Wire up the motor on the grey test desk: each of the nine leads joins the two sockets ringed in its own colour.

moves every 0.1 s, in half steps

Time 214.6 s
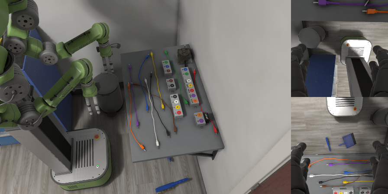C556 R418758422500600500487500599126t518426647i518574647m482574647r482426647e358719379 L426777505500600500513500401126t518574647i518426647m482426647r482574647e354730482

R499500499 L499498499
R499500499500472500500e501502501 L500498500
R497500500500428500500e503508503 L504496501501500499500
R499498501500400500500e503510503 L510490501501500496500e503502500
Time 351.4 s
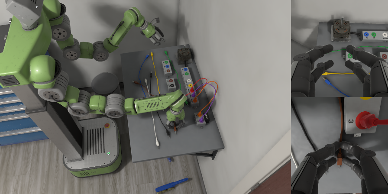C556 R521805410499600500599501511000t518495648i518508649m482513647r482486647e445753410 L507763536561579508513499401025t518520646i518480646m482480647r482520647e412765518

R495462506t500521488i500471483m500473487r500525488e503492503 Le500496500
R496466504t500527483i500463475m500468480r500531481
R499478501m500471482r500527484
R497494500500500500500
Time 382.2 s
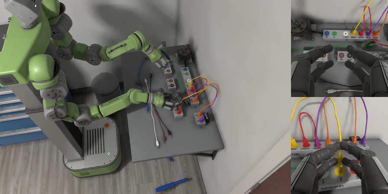C556 R529791437597524497499491400000t518496647i518507647m482511645r482489645e395781414 L513763487561579508513500401025t518520647i518480646m482480646r482520647e410752498

R497508500
R494504500
R490504499
R483504498
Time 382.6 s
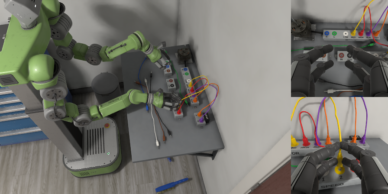C556 R528792437597524497499491400000t518496647i518507647m482511645r482489645e394781413 L513763487561579508513500401025t518520647i518480646m482480646r482520647e410752498

R486502498
hold
hold
R494514500
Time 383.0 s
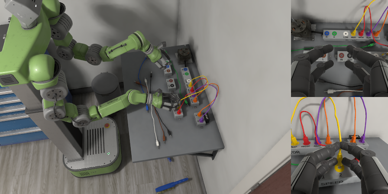C556 R527792437597523497499491400000t518496647i518507647m482511645r482489645e393782413 L513763487561579508513500401025t518520647i518480646m482480646r482520647e410752498

R494526500
R494534500
R496536499
R497538500
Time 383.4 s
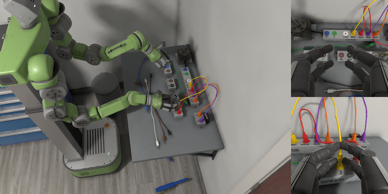C556 R527795437597522497499491400000t518496647i518507647m482511645r482489645e393783413 L513762487561579508513500401025t518520647i518480646m482480646r482520647e410752498

R497532500
R497532500
R499532499500500506500
hold
hold
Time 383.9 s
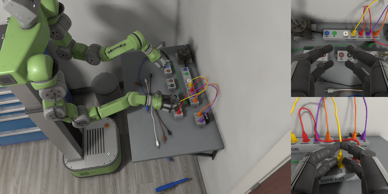C556 R527795437598521497499491400000t518496647i518507647m482512645r482490645e393783413 L513762487561579508513500401025t518520647i518480646m482480646r482520647e410752498

R497512500
R497496500
R500494500
hold
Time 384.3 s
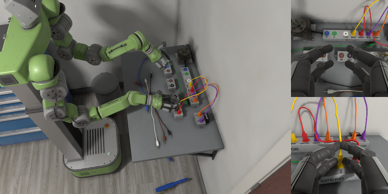C556 R527795437597524497499491400000t518496647i518507647m482512645r482490645e393782413 L514763487561579508513500401025t518520647i518480646m482480646r482520647e410752498

R496496502
hold
Rt500524485i500465477r500528484 L496500502500502500500
Rt500516490i500475484m500479489r500520489 L492504500502510504500
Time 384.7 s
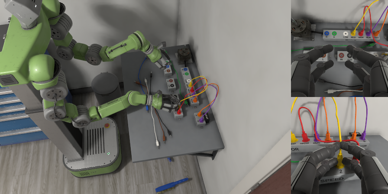C556 R527795437597524497499491400000t518496647i518507647m482511645r482489645e393782413 L513763487561579508513500401025t518520647i518480646m482480646r482520647e410752498

R497498500t500499497i500495495m500494497r500505498 L486510500506518508500
Rt500487500i500510499m500505501r500494501 L480516501509526511500
Rt500485500i500513500m500507501r500493501 L475518501509532514500
Rt500487501i500514501m500507501r500493501 L473518499509534514500
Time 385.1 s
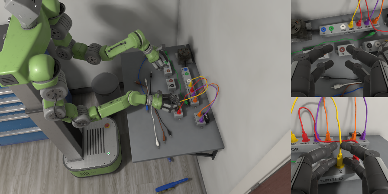C556 R526794437597524497499491400011t518486646i518513646m482515646r482485646e393782413 L509766487555583502494506400025t518520647i518480646m482480646r482520647e409752499

Rt500495500i500510501m500504501r500496501 L476520499509534514500
R496496502t501500500i500502500 L476520499510536515500
R487490502t500501500i500498500m500499500r500500501 L474520498510536515500
R473478499m500499500r500501500 L473520499509534514500
